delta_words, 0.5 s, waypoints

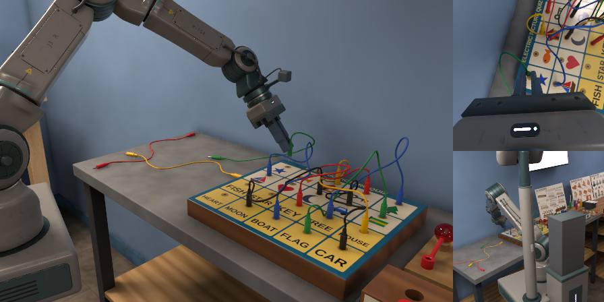R 145 308 886, 51 82 -25, -44 0 -90, 10. Base. Camera 1222, 0 34 94, 100 0 0

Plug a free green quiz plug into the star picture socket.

R left 1 down 2 tipaway 0 close 10 B500500500
